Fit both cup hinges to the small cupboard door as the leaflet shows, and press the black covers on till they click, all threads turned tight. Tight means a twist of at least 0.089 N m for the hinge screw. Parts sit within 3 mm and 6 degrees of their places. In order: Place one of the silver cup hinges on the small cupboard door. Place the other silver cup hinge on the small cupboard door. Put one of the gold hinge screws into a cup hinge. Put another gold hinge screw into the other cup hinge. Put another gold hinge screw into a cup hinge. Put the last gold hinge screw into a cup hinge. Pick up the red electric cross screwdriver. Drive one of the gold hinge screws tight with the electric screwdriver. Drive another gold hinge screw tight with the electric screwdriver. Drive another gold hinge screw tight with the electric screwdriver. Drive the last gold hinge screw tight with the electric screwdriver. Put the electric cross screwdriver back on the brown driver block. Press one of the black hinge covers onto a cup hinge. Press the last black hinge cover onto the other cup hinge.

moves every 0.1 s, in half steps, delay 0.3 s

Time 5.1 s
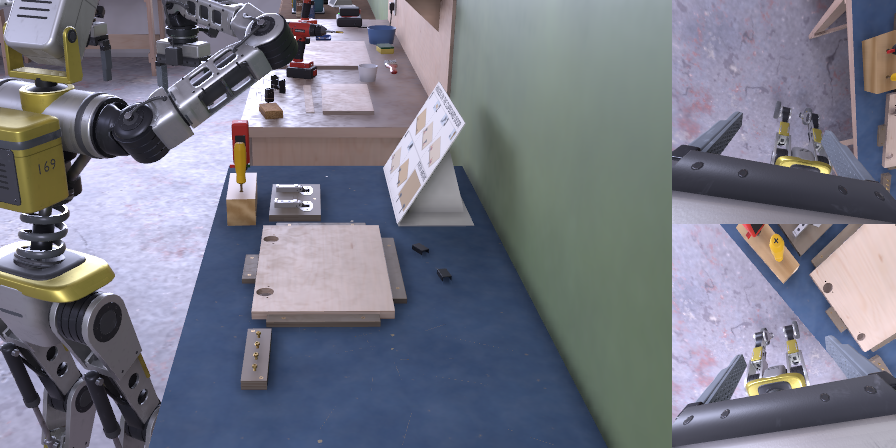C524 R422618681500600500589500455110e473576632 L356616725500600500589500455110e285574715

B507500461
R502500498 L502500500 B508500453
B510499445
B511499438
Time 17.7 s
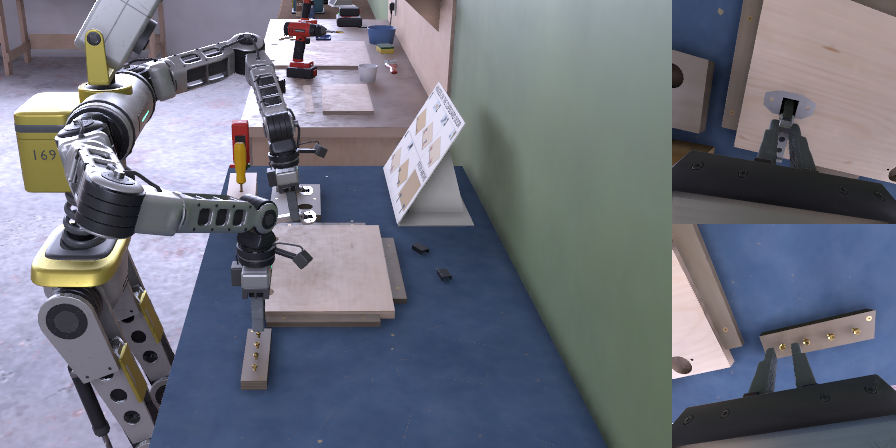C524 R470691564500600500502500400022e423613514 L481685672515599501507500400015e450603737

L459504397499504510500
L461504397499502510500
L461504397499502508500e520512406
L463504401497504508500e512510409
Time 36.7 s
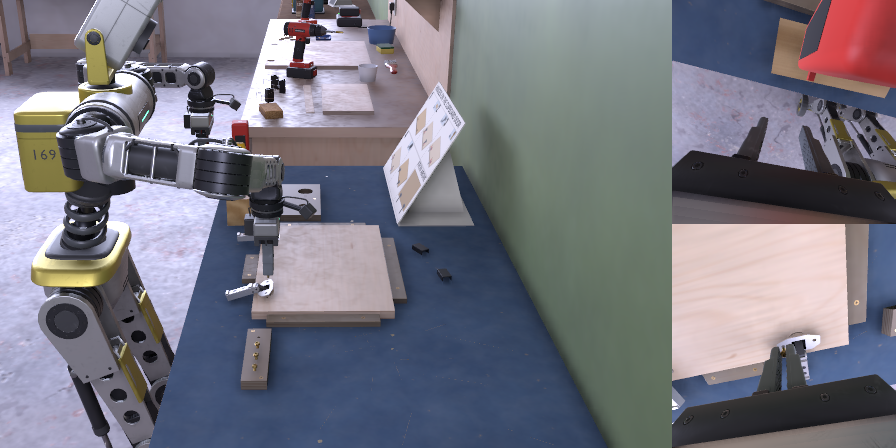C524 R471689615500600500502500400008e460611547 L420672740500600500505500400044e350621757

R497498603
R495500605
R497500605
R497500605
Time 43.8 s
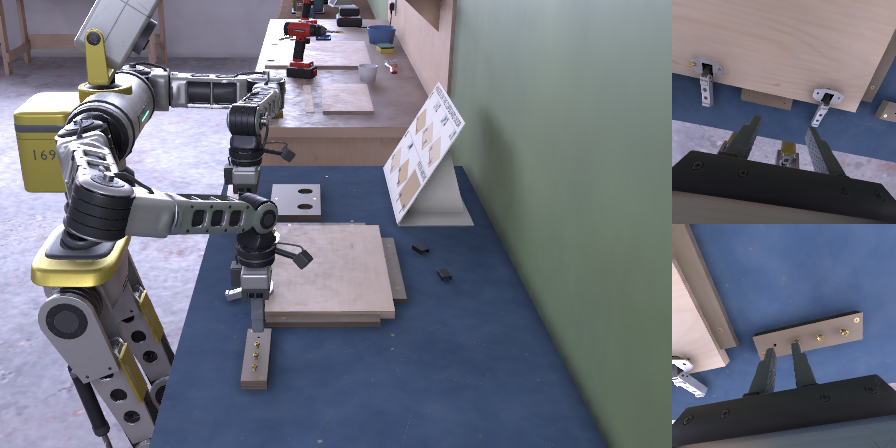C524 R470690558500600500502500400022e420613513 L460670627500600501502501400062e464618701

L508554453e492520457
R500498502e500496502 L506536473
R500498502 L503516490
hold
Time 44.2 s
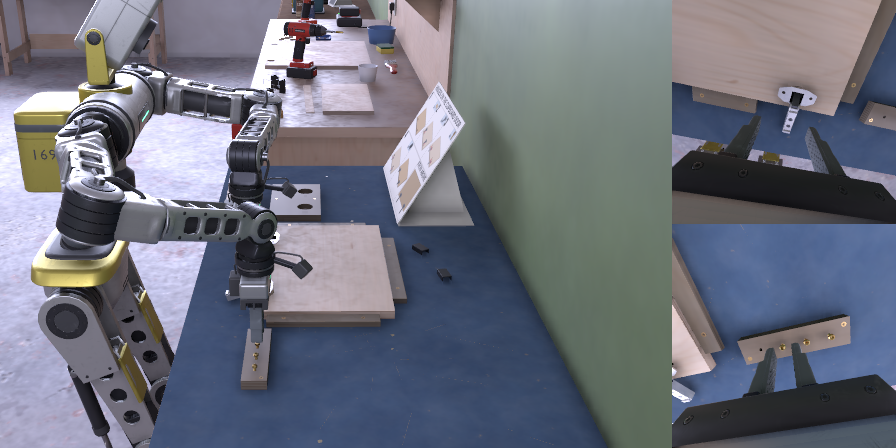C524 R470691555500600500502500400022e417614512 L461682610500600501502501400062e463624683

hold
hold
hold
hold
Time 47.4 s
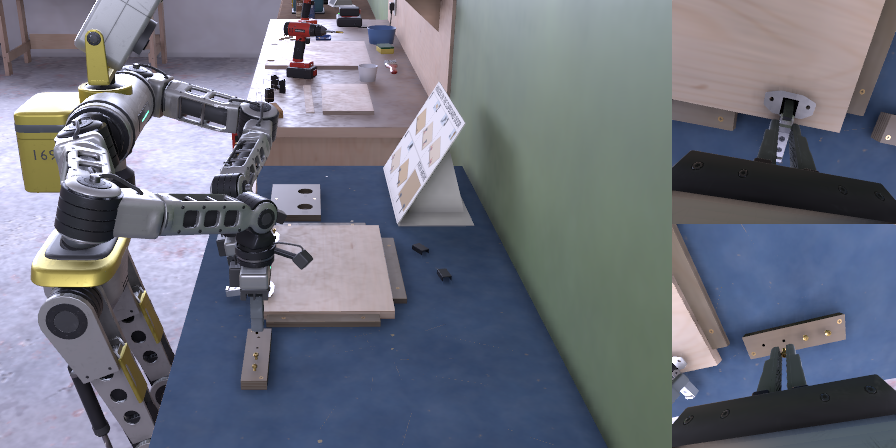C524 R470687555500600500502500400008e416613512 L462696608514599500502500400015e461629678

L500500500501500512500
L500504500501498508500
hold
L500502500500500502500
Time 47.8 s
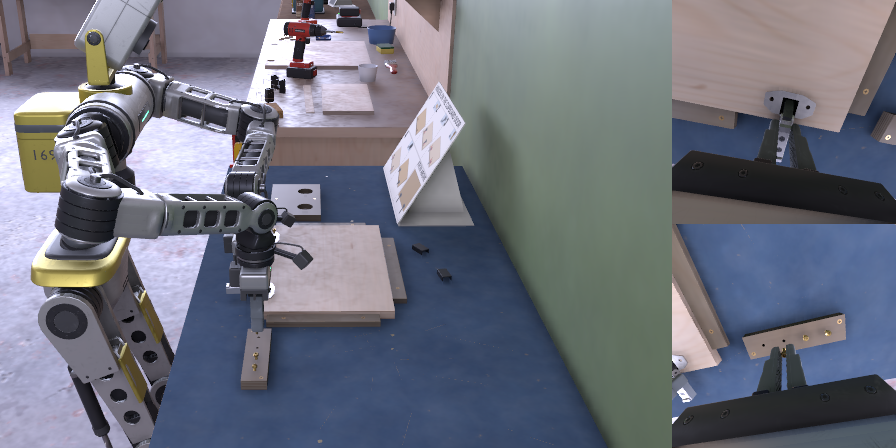C524 R470687555500600500502500400008e416613512 L462696608502600500502500400015e461631679

hold
hold
hold
L500500500
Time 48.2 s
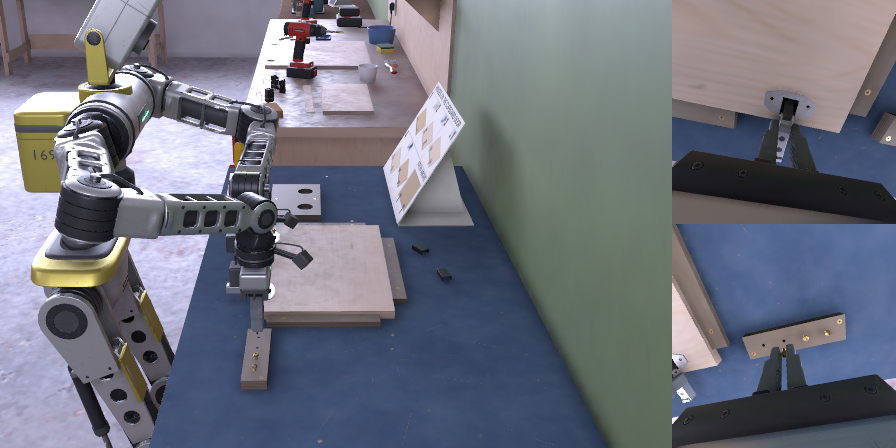C524 R470687555500600500502500400008e416613512 L462696608500600500503500400015e461631679

hold
L500500500500500500517
hold
hold
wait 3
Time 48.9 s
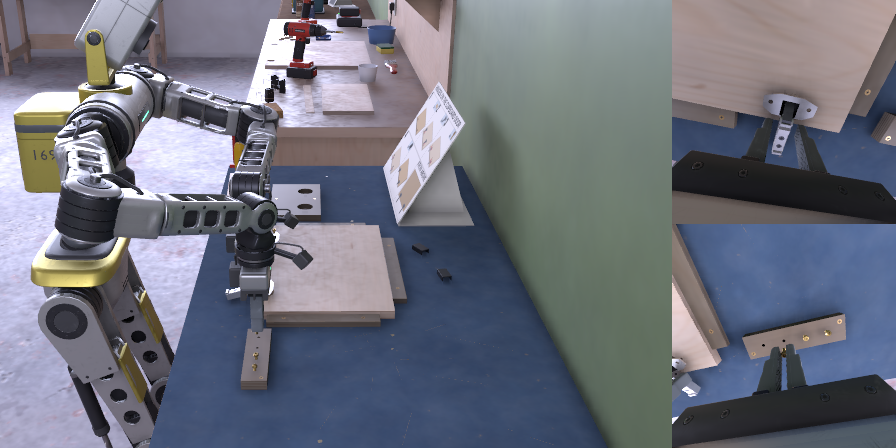C524 R470687555500600500502500400008e416613512 L462696608500600500503500400032e461632679

L500496500
L500480500
L500460502e506474503
L499448514500506500500e509466515
L498444528500512498505
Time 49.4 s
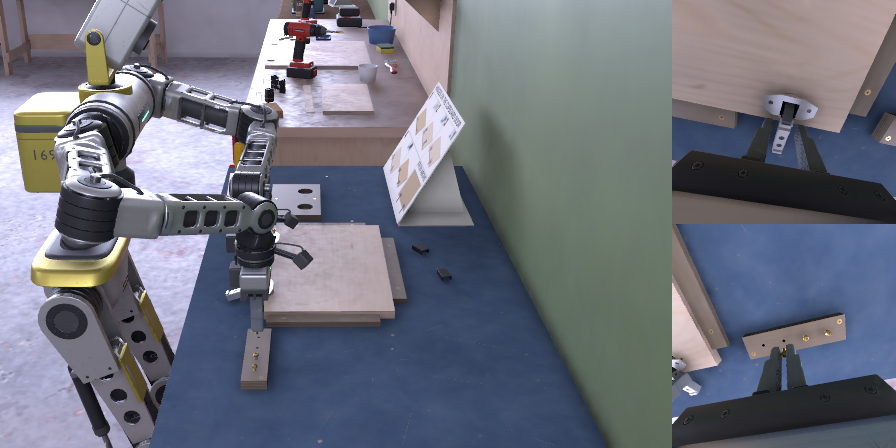C524 R470687555500600500502500400008e416613512 L462695608500600500503500400032e461631680

L500448548498520498500
L498454564498528498505
L497456577498534496500
R500500504 L497456585496536496504
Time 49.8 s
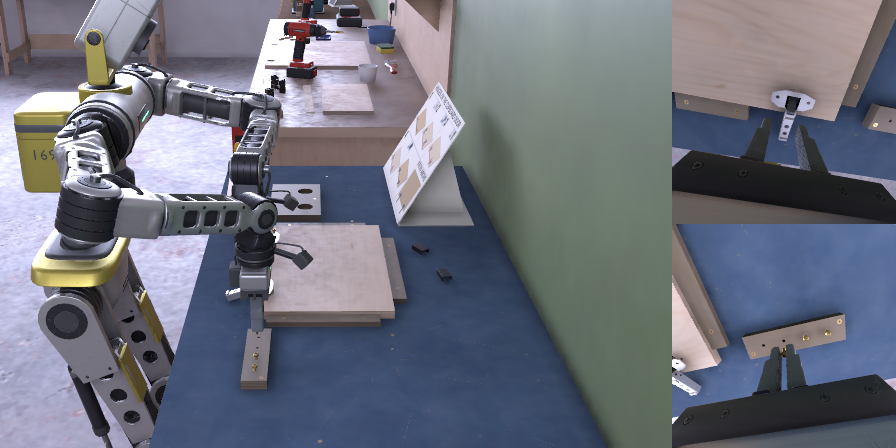C524 R470687555500600500502500400008e416613512 L462685611501600500498500400037e463625683

R500498522 L498456589496538496500
R500498546 L496454589498538496505e485472598
R501498574 L496454589498538496500e478468594
R501500596e575484533 L496454589498538496504
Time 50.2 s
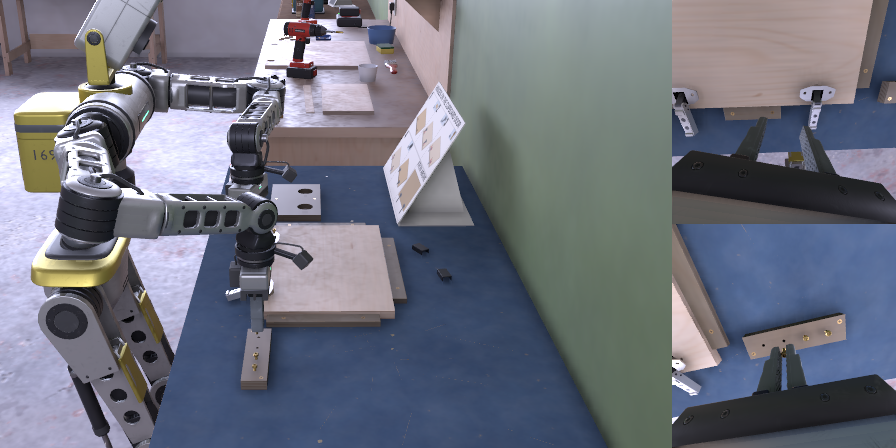C524 R470687555500600500502500400008e416613512 L461675627503600496475497403046e464620701

R502500608e586484545 L496456589498538496500
R502498610e592486558 L496454587496538496505
R500500610e588490564 L496454587496538496500
R500500610e583490571 L496454589498536496504
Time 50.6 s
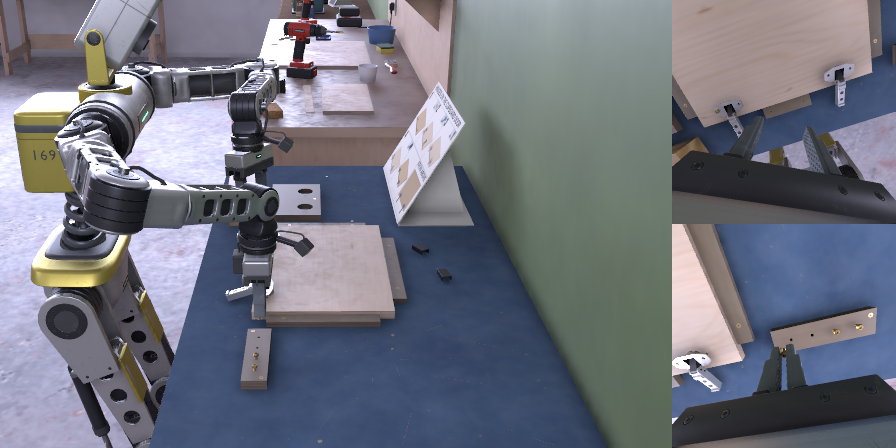C524 R470687570500600499502499400008e428611516 L460665646505600492448496415055e459614722

R500504608 L496454589498536496500
R501506604 L496454587498538496505
R501510584 L496454587498538496500
R501510558 L496454587498538496508
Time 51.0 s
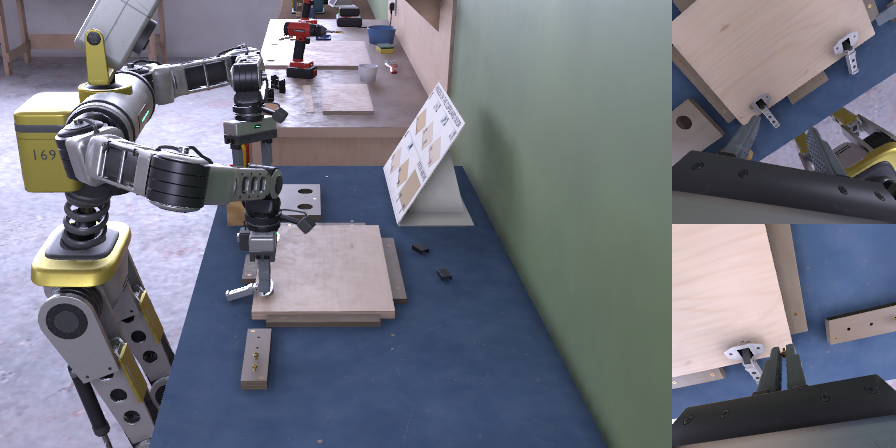C524 R471687597500600499502499400008e452608535 L459654667506599487424496435064e442611747

R500508528 L496454591498538496500
R501502508 L494456593498538496500
L495458597498536498500
L495460601498534498500
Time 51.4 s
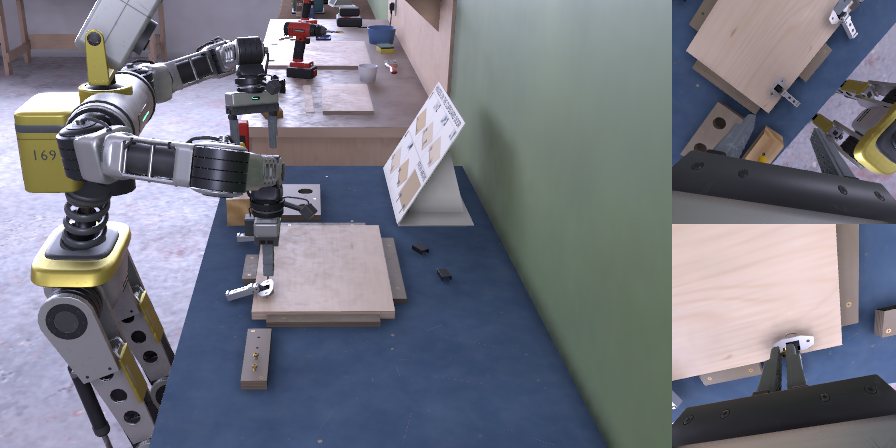C524 R471689613500600499502499400008e460610547 L459644687505598483409497460077e424610760

R500500500 L495466605498528498500
L495474607498522498503
L496484609500514498500
L495494607
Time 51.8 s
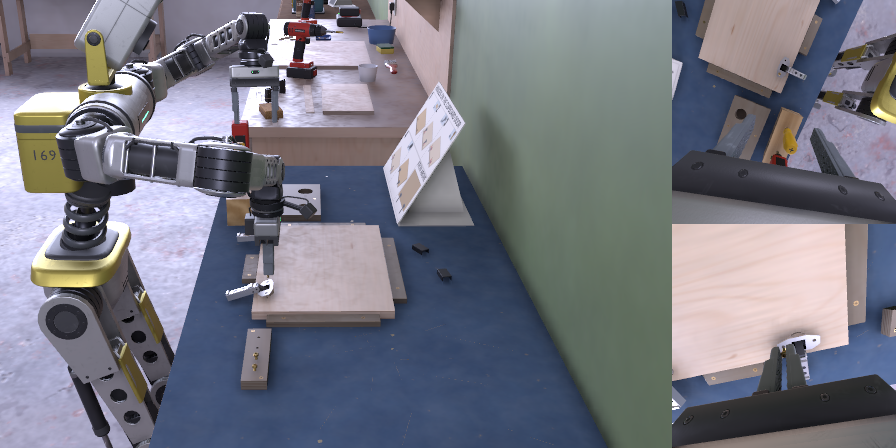C524 R471689614500600500502500400008e460610547 L458635705503598479402499482077e412611765

L496500587
L497502560
L501502532
hold
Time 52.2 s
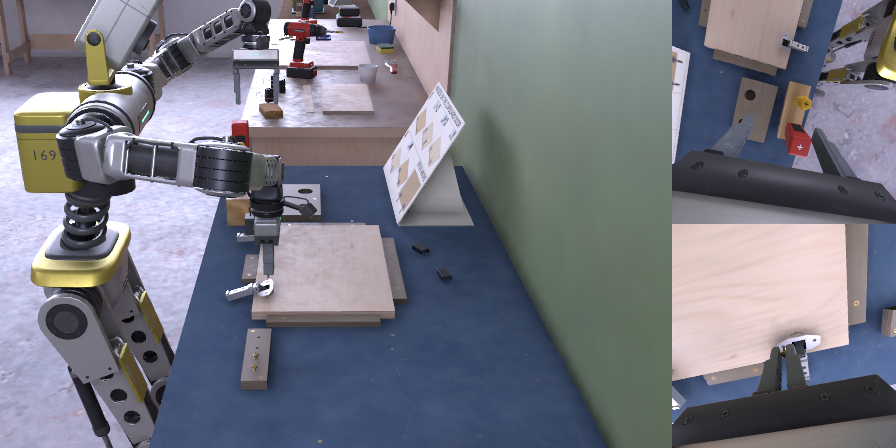C524 R471689614500600500502500400008e460610547 L456631729502597478400500493080e398612768

L502502502500500500500
hold
L500500500
R500498500 L500500496500498500500
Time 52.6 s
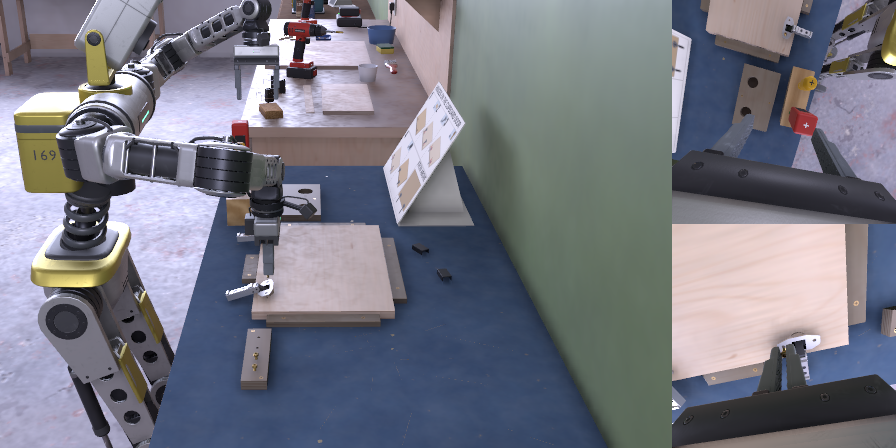C524 R471689614500600500502500400008e460610547 L456631737502598478400500493080e395612769

R502482496 L502508478502492502500
R501464488 L504518457502486502497
R501468466 L504528431502478502500
R501482440 L504536413502472504500
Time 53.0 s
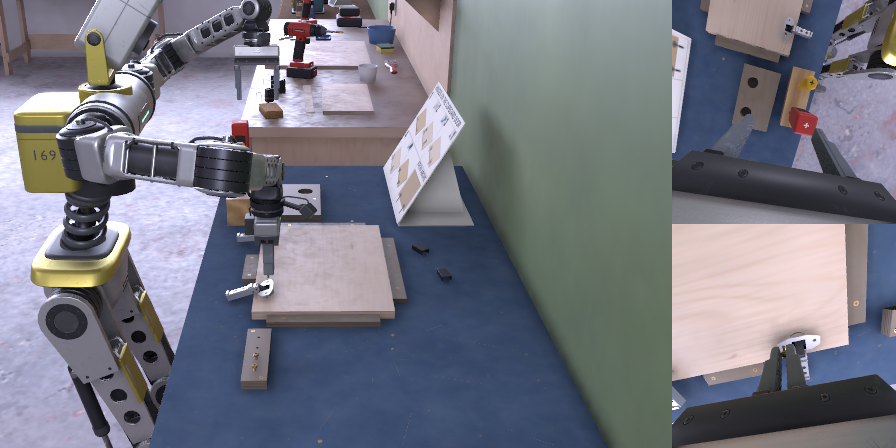C524 R471689614500600500502500400008e460610547 L456632737502598478400500493080e395612769

R500494414e445492429 L505540403502468504500e541500492
R501498398 L505542399502466504497e549498492
R500498392 L505540399502466504500e565498486
R500500392 L505540401502466504500
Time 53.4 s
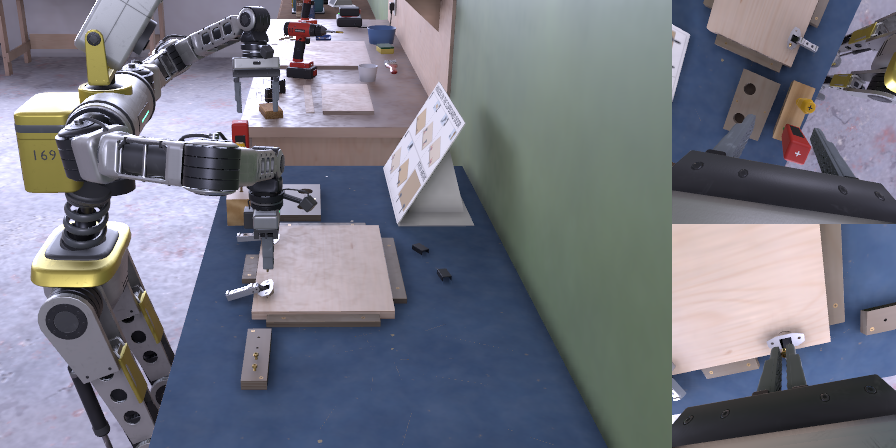C524 R471683606500600500502500400008e455607539 L457637723503598481403498477077e399613768

R502500391 L505542401504466504500
R502500391 L505542401502466504497
R500500390 L505540401502466504500
R500500390 L505540401502466504500e595502439
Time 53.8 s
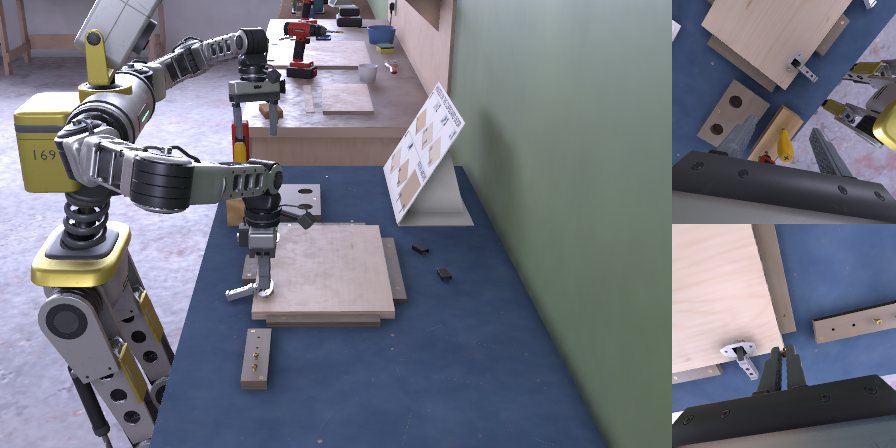C524 R471683584500600500502500400008e438608523 L458646702504599484412497453074e413613765

R503498393 L505542401502466504500
R501498398 L505540401502466504497
R501500418 L505540401502466504500
R501500442 L505540401502466502500
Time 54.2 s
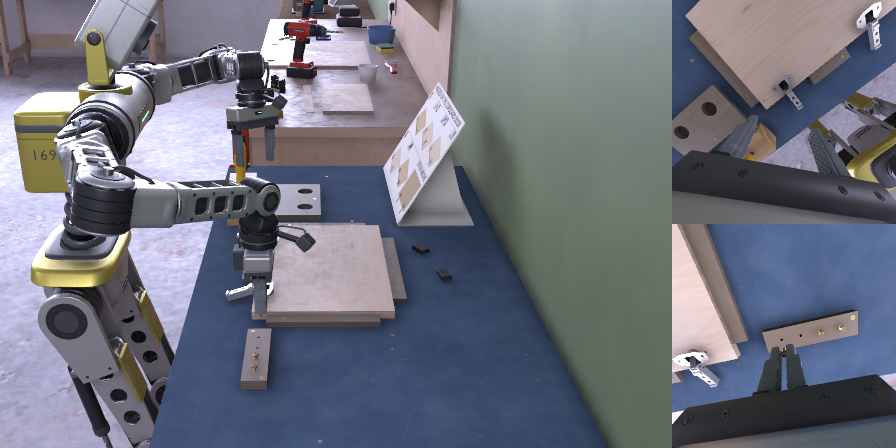C524 R471683560500600500502500400008e419612513 L459656680505599488426496433071e434614754

R501500470 L505542401502466502500
L505542401502464504497
R500500500 L505542401504464504500
L505540401504466504500
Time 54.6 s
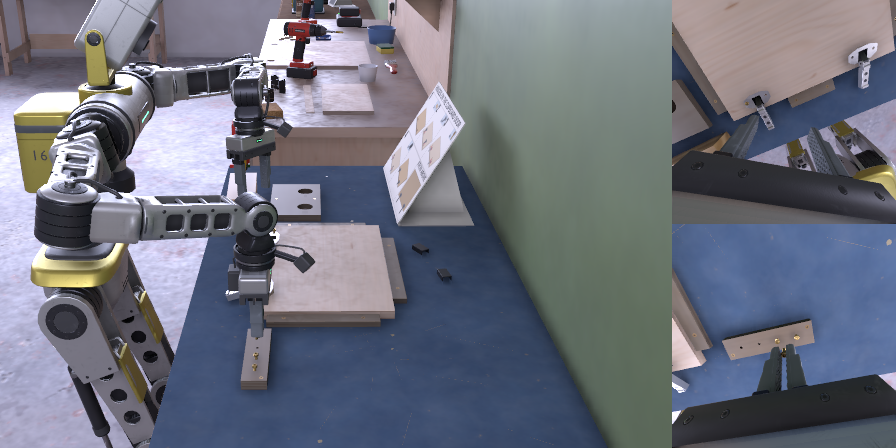C524 R472682541500600500502500400008e408615510 L460666655505600493448496415068e456618728

L505540401502466504500e521518396
L505542403502466504497e511520401
L505540403502466504500e503522397
L506538407502468502500e495520402
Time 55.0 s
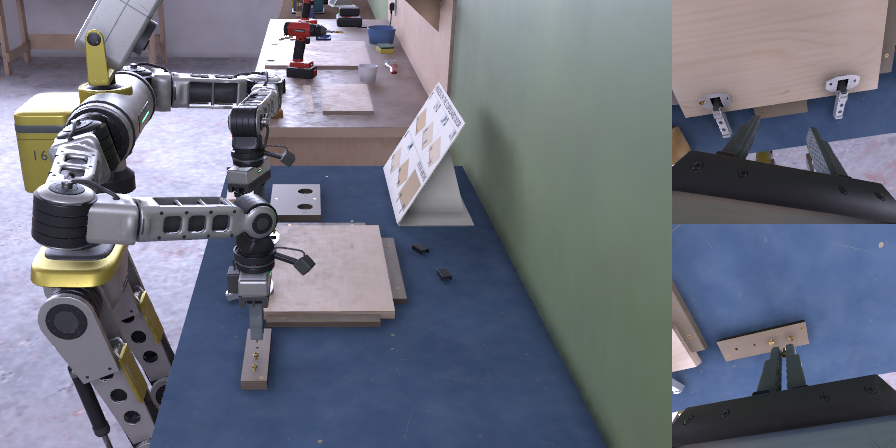C524 R472682540500600499502499400008e408615510 L461674636503600497469498405065e462622710

L505532425502474502500
L503522447500482502500
L504512474498490500500
hold
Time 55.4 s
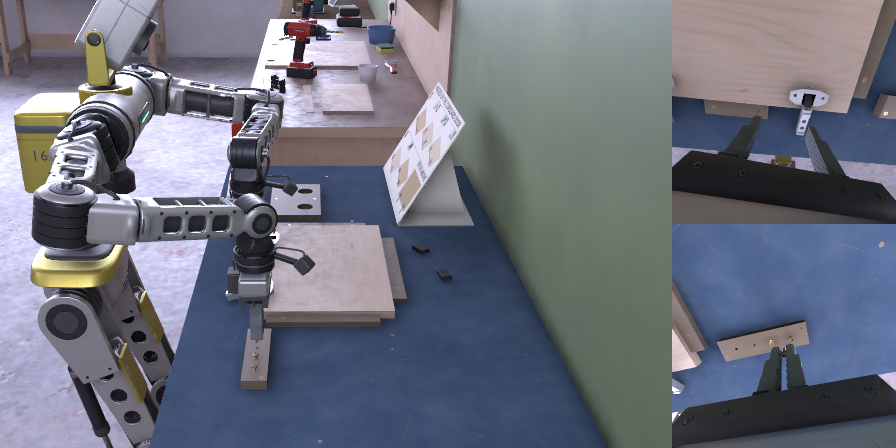C524 R472682540500600499502499400008e408615510 L461683615501600500493500400062e463626687

L502500500
L500500500500500500500
L500500500
hold
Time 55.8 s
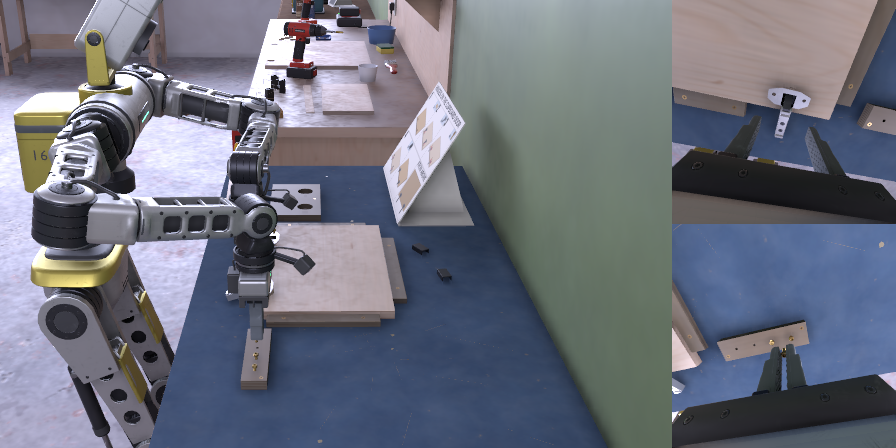C524 R472682540500600500502500400008e408615510 L462686608500600500502500400062e462628680

hold
L500508500501500488491
L500516500500500474480
L500520498499500468500
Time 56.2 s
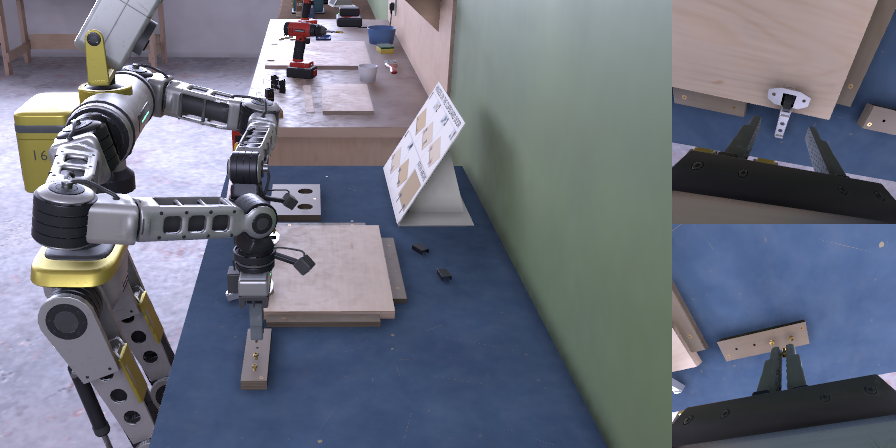C524 R472682540500600500502500400008e408615510 L462686608500600500502500400062e462628680

L500520500501500468494
L500524500502500472500
L500528498500500476500
L500530500501500486500
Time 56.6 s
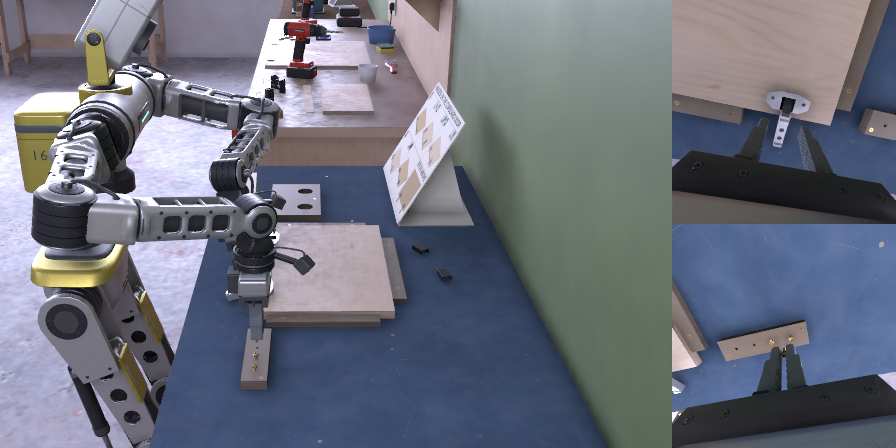C524 R472682540500600500502500400008e408615510 L462689608519598500502500400036e462627679

L500528500
L500518500
hold
hold
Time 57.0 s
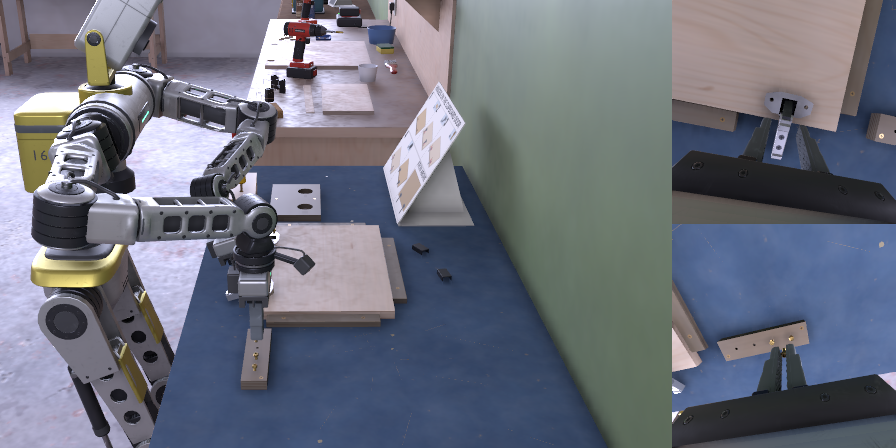C524 R472682540500600500502500400008e408615510 L462696608533595501502500400036e461629676

L500498500500500500464
hold
hold
hold
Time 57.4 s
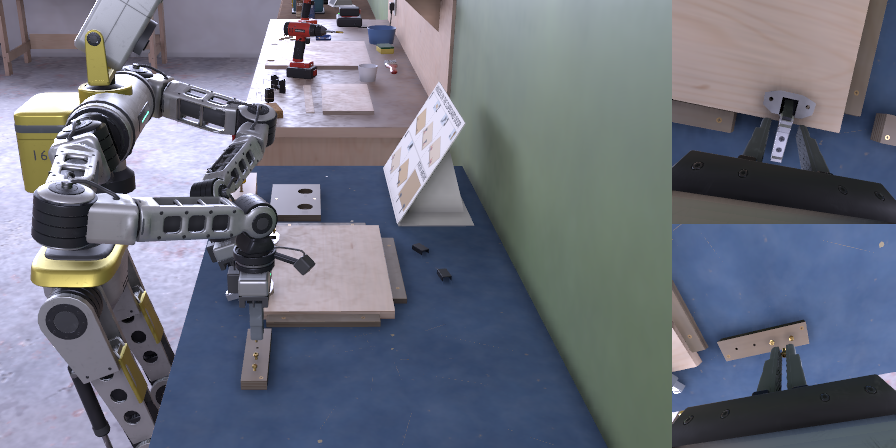C524 R472682540500600500502500400008e408615510 L462697608532595501502500400036e460630676

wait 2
L500500500499498506500
L502500500499498514500
L502498500499500516500e503496508
L502498500499500514500
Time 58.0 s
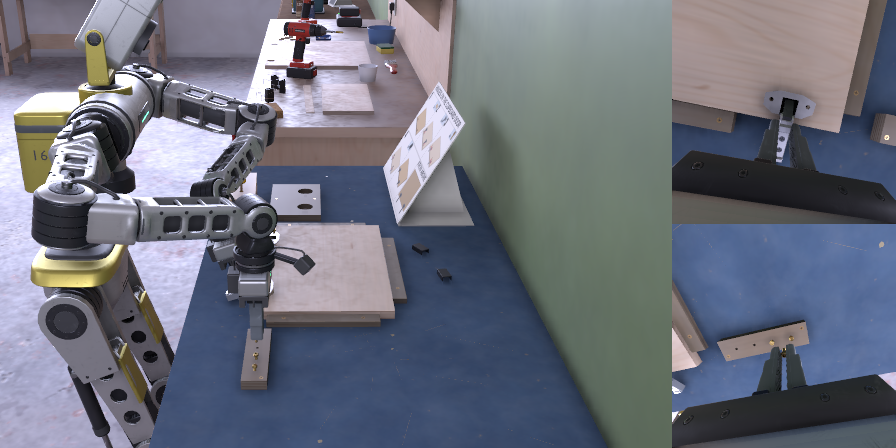C524 R472682540500600500502500400008e408615510 L462697608532595501502500400015e460630676

L502500500499500514500
L502502500499500516500
L502500500499500516500
L502498500499500514500
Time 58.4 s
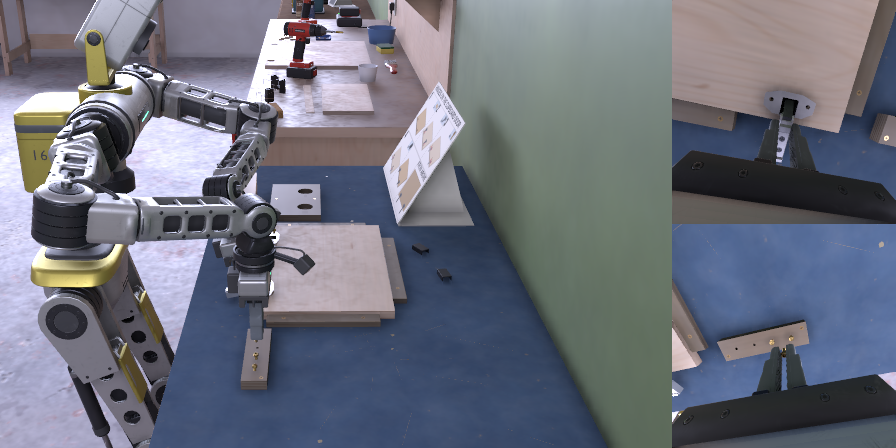C524 R472682540500600500502500400008e408615510 L462696608520598500503500400015e461630678

L502498500499500514500
L500500500499500516500
L500502500499500512500
L500502500501500508500
